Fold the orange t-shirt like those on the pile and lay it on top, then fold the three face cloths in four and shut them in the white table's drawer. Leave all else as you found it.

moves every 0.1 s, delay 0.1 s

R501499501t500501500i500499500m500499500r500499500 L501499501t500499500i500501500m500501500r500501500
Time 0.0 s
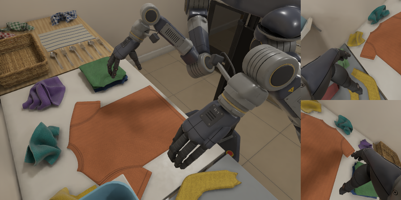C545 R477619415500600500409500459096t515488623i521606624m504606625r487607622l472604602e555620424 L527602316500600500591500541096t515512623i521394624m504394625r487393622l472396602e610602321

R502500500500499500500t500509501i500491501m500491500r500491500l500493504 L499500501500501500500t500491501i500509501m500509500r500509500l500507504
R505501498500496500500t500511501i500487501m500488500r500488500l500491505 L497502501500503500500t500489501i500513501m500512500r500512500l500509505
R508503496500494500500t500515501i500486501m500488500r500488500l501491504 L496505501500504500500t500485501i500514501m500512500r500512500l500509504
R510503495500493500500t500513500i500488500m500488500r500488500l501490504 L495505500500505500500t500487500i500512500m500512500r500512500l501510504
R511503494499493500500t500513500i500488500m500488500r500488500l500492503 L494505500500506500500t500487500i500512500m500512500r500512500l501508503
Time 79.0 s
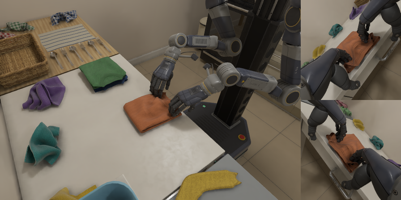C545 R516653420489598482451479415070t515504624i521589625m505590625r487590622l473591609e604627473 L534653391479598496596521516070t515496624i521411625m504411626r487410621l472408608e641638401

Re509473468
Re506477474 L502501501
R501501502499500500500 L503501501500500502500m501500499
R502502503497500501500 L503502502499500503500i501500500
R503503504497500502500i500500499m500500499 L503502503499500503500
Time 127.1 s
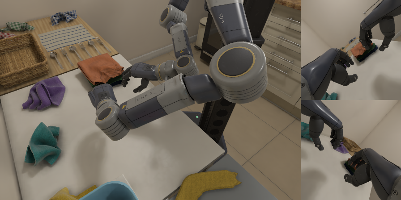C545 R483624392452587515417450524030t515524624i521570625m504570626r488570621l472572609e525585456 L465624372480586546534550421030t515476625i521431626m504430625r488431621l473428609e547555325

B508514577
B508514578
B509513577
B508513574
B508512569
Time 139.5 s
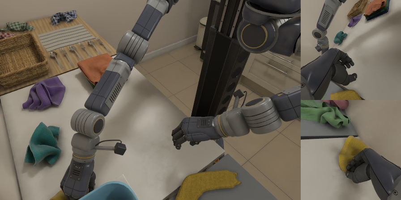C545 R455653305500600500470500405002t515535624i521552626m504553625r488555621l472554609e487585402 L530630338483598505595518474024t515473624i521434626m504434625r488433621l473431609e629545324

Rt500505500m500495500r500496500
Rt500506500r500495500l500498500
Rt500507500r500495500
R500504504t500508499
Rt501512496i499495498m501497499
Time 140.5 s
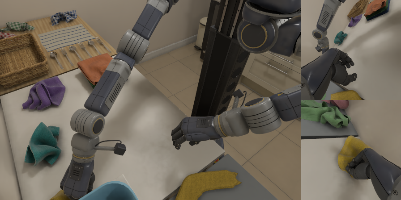C545 R455653305500600500470500405000t513547623i522548625m503545624r488547621l472549609e487584402 L529630338482598504595519474024t515473624i521434626m504434625r488433621l473431609e629545324

L479487497497497512500e502512499
L475483495496495514500e500513498
L472479491494493516500e502520500
L472475486493491518500e504525502
L474473480492488518500
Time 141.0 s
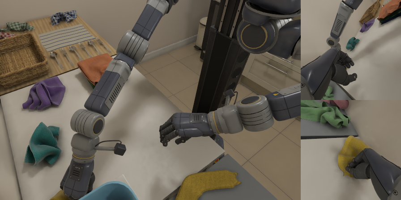C545 R455653305500600500470500405000t514548623i522547625m504545624r488547621l472549609e487585402 L516621335460591496590539479024t515473624i521434626m504434625r488433621l473431609e630553324

L478474475491485516500e503531504
L483476471491482514500e501534505
L491480467491479510500e502535507
L499486466493477505500e500537509
L507495466495476500500e497538510
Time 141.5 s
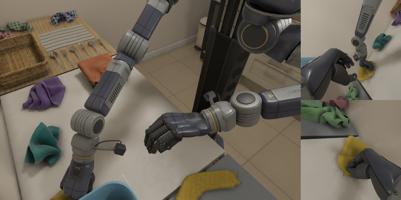C545 R455653305500600500470500405000t514548623i522547625m504545624r488547621l472549609e487585402 L505608321442576470580559494024t515473624i521434626m504434625r488433621l473431609e631568327

L513504469497477494500e495538510
L518512475500480489500e493537511
L521519483503484485500e491536512
L521525491506488482500e488535511
L520527499510494480500e486533511
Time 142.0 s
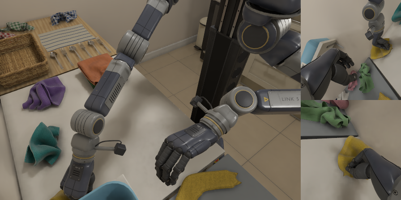C545 R455653305500600500470500405000t514548623i522547625m504545624r488547621l472549609e487585402 L512610303467578447582552525024t515473624i521434626m504434625r488433621l473431609e629589333

L517526506513500480500e484531511
L513523513514505483500e483528510
L508519519515510486500e483525510
L505514522515513489500e483523510
L503510523514516493500e484520509
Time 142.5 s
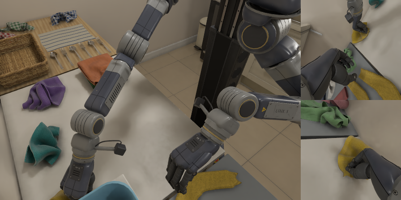C545 R455653305500600500470500405000t514548623i522547625m504545624r488547621l472549609e487585402 L523625307499595468594512532024t515473624i521434626m504434625r488433621l473431609e621605340

L501505524513517496500e485518508
L500501524512517499500e485516508
L499498523510517501500e487513508
L499496520509516503500e488511507
L499495518507514504500e490509506
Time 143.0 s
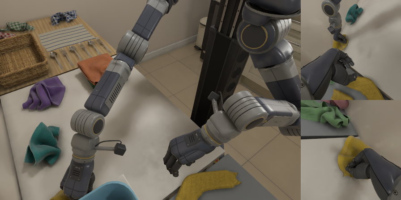C545 R455653305500600500470500405000t514548623i522547625m504545624r488547621l472549609e487585402 L523628320499600491600501503024t515473624i521434626m504434625r488433621l473431609e613615345

L499495515505512503500e492507504
L500496511504509503500e493505503
L500497508503506503500e496504503
L500498505501503501500e498502501
L500499502500501500500
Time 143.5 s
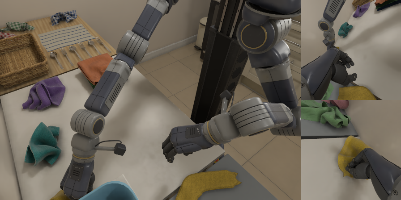C545 R455653305500600500470500405000t514548623i522547625m504545624r488547621l472549609e487585402 L523626327491600501598509482024t515473624i521434626m504434625r488433621l473431609e609619348

hold
hold
R501498505
R501493506500500500500
R501488506499500500500
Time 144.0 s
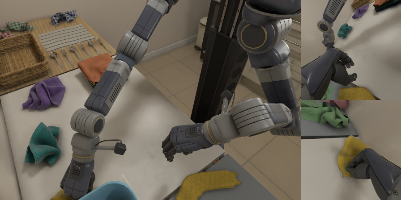C545 R455652306500600500470500405000t514548623i522547625m504545624r488547621l472549609e486586403 L522626327491600502598509482024t515473624i521434626m504434625r488433621l473431609e609619348

R502484506498500500500
R503481506498500501500
R503479507498500501500
R503477508498500500500
R503476509498500500500t501495502i499503501m500505501r500504500l500504500
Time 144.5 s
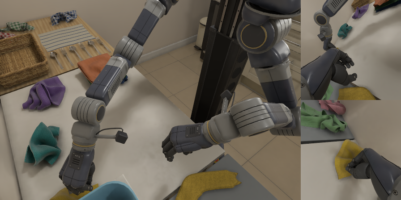C545 R456643308499600497470496405000t514548623i522547625m504545624r488547621l472549609e482594410 L522626327491600502598509482024t515473624i521434626m504434625r488433621l473431609e609619348

R504475511497500501500e490507513
R505474512497501501500
R506473514497501501500t500499500i499497499
R508471516496501501500t501502498i500495498m499502500
R509471519496501501500t501500499i500496499m499503501
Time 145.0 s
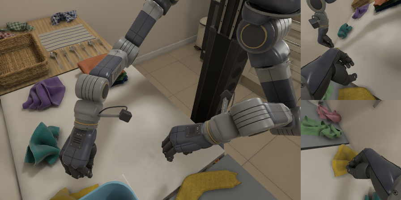C545 R458628314497600491468490406000t514547623i522553626m504548624r488551621l472553609e477599418 L522626327491600502598509482024t515473624i521434626m504434625r488433621l473431609e609619348

R509471520497501501500t501498499i500498499
R510470520497501501500i499498499
R510469521496501501500t500498500m499503502
R509468521496502501500i500499500
R509468521496502502500
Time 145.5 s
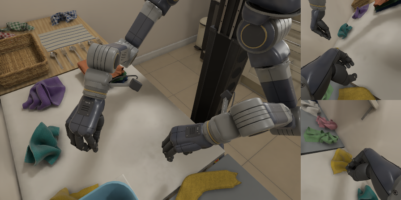C545 R463612324494598483466482408000t513544623i522550625m503549625r488551621l472553609e476604425 L522626327491600502598509482024t515473624i521434626m504434625r488433621l473431609e609619348

R508467520496502502500i501501500
R508467520496501501500t501501499
R508467520496501501500
R507468520497502502500
R506469519497502502500m500500499e492492499
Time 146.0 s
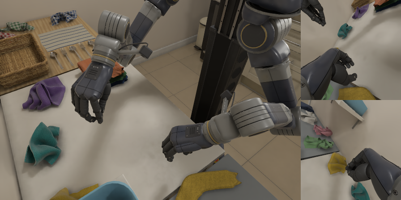C545 R468594335490596475464473411000t513543622i522548625m503551626r488551621l472553609e474605427 L522626327491600502598509482024t515473624i521434626m504434625r488433621l473431609e609619348

R507470519496501501500
R507470518496501501500i500503501
R505471518497501502500m501499500
R505473517497501502500
R505475516497502501500
